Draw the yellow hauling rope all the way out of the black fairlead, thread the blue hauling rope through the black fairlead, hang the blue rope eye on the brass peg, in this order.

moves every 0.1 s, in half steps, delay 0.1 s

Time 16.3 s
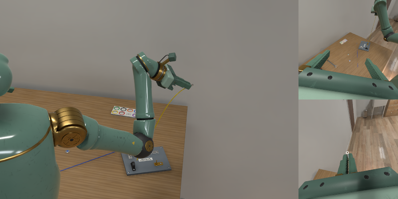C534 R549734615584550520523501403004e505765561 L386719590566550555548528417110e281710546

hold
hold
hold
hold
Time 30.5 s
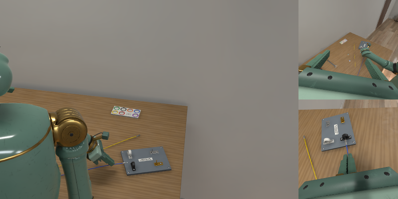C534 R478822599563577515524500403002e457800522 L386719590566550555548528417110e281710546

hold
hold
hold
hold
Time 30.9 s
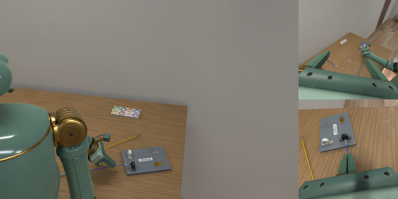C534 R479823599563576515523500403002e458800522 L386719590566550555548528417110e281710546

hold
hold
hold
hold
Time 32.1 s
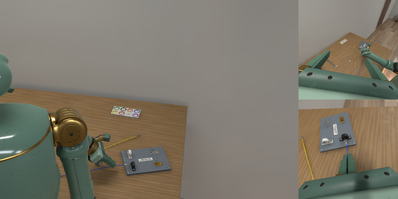C534 R479823599563576515524500403002e458800522 L386719590566550555548528417110e281710546

hold
hold
hold
hold
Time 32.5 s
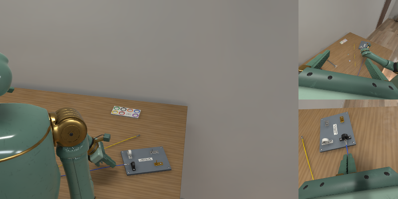C534 R479823599563576515524500403002e458800522 L386719590566550555548528417110e281710546

hold
hold
R506502502
R512504503
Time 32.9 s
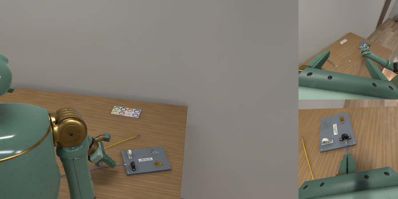C534 R479823599563576515524500403002e459800522 L386719590566550555548528417110e281710546

R516504505
R516502503
R516500503
R518498503
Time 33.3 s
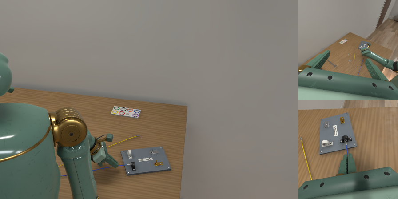C534 R482824600563577515523500403002e461800522 L386719590566550555548528417110e281710546

R528500507
R536500508
R540500510
R538502510
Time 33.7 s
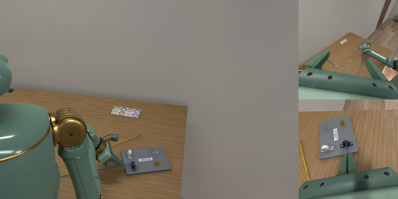C534 R487824601563576515524500403002e465799523 L386719590566550555548528417110e281710546

R530502507
R520500505
R510498502
hold
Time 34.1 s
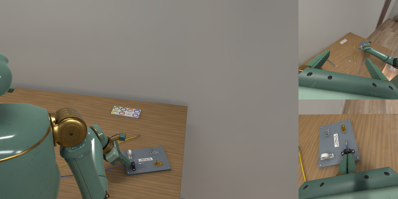C534 R494824603563576515524500403002e470798524 L386719590566550555548528417110e281710546

hold
hold
hold
hold
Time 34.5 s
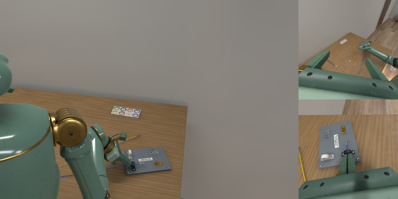C534 R494824603563576515524500403002e470798524 L386719590566550555548528417110e281710546

hold
hold
R500500500502500502516
hold
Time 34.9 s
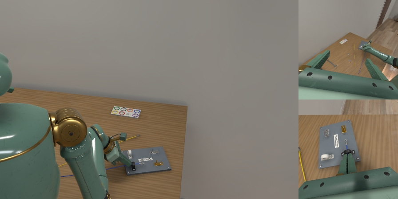C534 R494824603563576515524500403002e470798524 L386719590566550555548528417110e281710546

R500498500500500500500
hold
hold
hold
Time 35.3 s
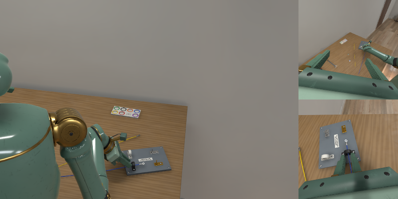C534 R494824603562577515524500403018e470798524 L386719590566550555548528417110e281710546

hold
hold
hold
hold
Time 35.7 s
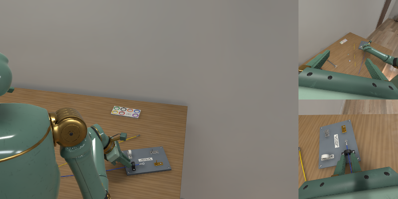C534 R494824603562577515524500403018e470798524 L386719590566550555548528417110e281710546

hold
hold
hold
hold
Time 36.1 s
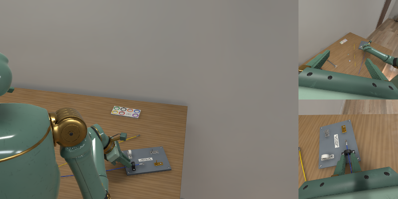C534 R494824603562577515524500403018e470798524 L386719590566550555548528417110e281710546

hold
hold
hold
hold
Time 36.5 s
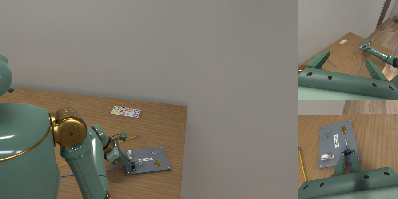C534 R494824603562577515524500403018e470798524 L386719590566550555548528417110e281710546

hold
hold
hold
hold
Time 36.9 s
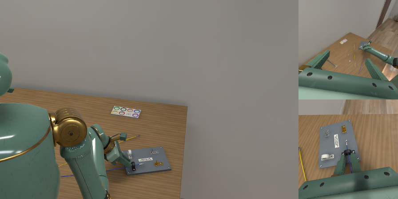C534 R494824603562577515524500403018e470798524 L386719590566550555548528417110e281710546

hold
hold
hold
hold
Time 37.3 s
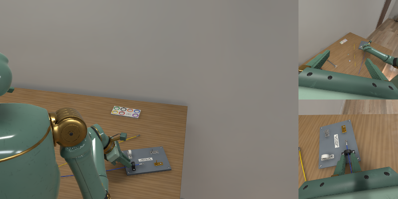C534 R494824603562577515524500403018e470798524 L386719590566550555548528417110e281710546

hold
R500484498
R502472498500500502500
R514472501498502510500
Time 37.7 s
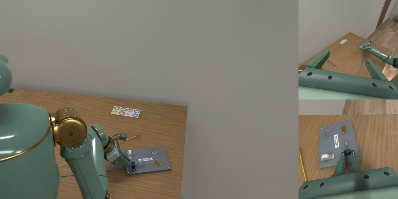C534 R494822603562577516524500403018e468798524 L386719590566550555548528417110e281710546

R528484507495504520500
R540494510491504528500
R546500508491504530500e504498544
R538502506493504526500
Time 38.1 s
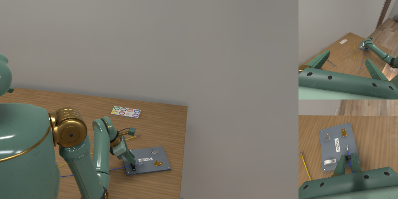C534 R499819604552585512522500402018e467799530 L386719590566550555548528417110e281710546

R526500505497502516500
R512500501498500508500
hold
hold
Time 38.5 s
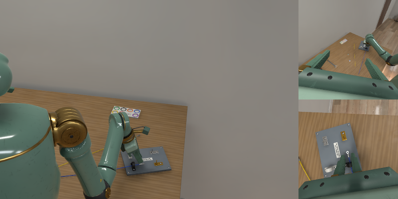C534 R506820605540591508520500402018e468798535 L386719590566550555548528417110e281710546

hold
hold
R500510500500500496500
R498522500502498494500
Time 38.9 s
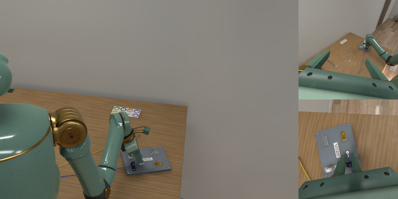C534 R505820605540591508520500402018e468798535 L386719590566550555548528417110e281710546

R500526500502498492500
R500524500502498492497
R500520500502498494500
R500512500502498496500
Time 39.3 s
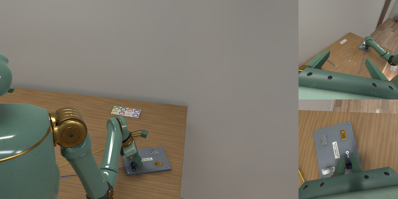C534 R505826605545589510522499402015e472797530 L386719590566550555548528417110e281710546

R500506498
hold
hold
R500498500500500500485
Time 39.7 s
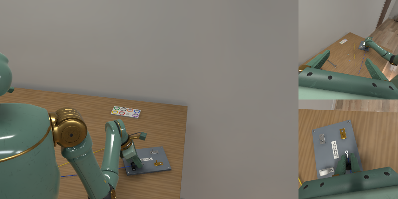C534 R505827605546588510522500402015e473797529 L386719590566550555548528417110e281710546

hold
hold
hold
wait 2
R510494502
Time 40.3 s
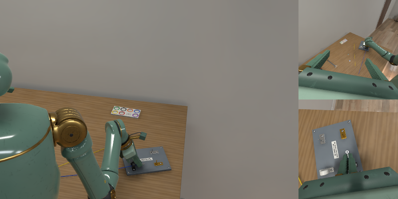C534 R505827605546588510522500402004e473797530 L386719590566550555548528417110e281710546

R522488505
R532480509500498502500
R539478512
R543482512
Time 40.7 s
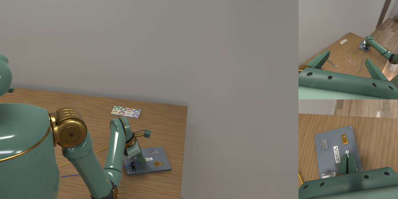C534 R510824606545589511523500403004e475796531 L386719590566550555548528417110e281710546

R542490510502500500500
R532496509
R522498503
R510498502
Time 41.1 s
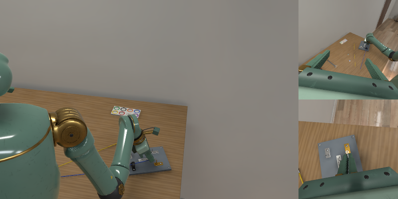C534 R519822608545588511523501403004e481794534 L386719590566550555548528417110e281710546

hold
R500500500
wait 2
R500502500
R498504500
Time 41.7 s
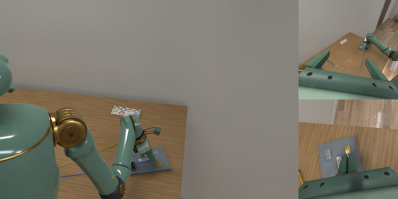C534 R519822609545588511523501403004e482793534 L386719590566550555548528417110e281710546

R498506500
R500508500
R500510500
R500512500
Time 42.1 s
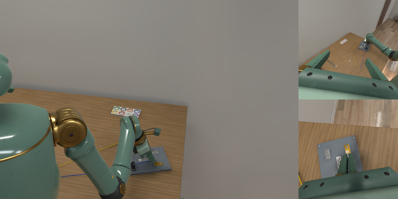C534 R519824609545588511523501403004e482793533 L386719590566550555548528417110e281710546

R500514500
R500514500
R500508498
R500502498
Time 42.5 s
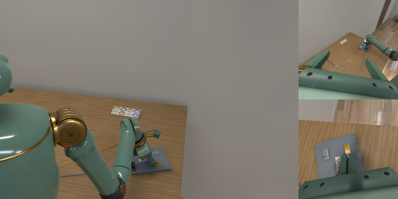C534 R519827609545588511523501403004e482793533 L386719590566550555548528417110e281710546

hold
hold
R500500500500500500514
hold
hold
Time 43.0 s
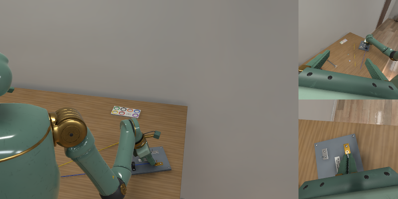C534 R519827609545588511523501403017e482793532 L386719590566550555548528417110e281710546

hold
R500492500
R500480500
R498466498500500500503
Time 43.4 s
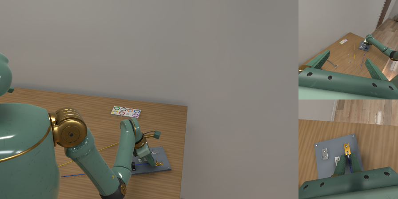C534 R519826609545588511523501403018e482793533 L386719590566550555548528417110e281710546

R494452498500500498500
R486438497500500494516
R474430493502500490500
R466426492501500488516
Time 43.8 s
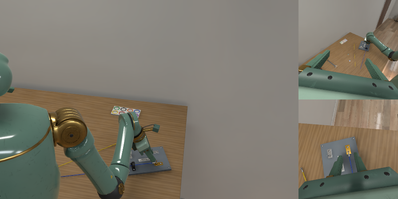C534 R517817608547588512524500403037e480794535 L386719590566550555548528417110e281710546

R463424490501500488500
R468434491502500490507
R476452493502500492500
R486472497500502494500
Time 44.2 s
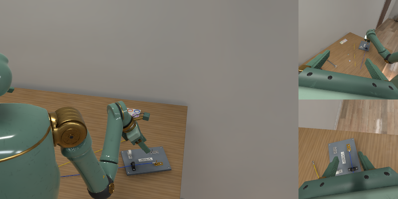C534 R510802607554583514524500403060e470797540 L386719590566550555548528417110e281710546

R496488498
hold
hold
hold
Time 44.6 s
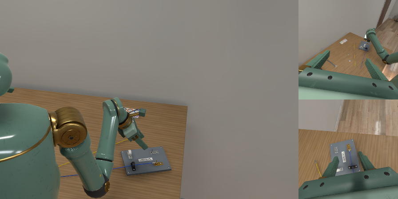C534 R508798606556582513523500403060e467797543 L386719590566550555548528417110e281710546

hold
hold
hold
hold
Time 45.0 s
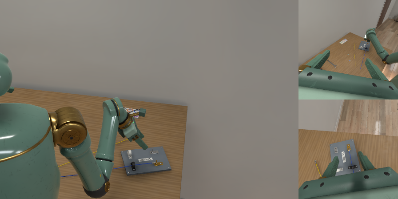C534 R508798606556582513523500403060e467797543 L386719590566550555548528417110e281710546

hold
hold
hold
hold
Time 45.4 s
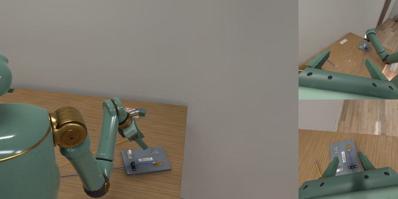C534 R508798606556582513523500403060e467797543 L386719590566550555548528417110e281710546

done
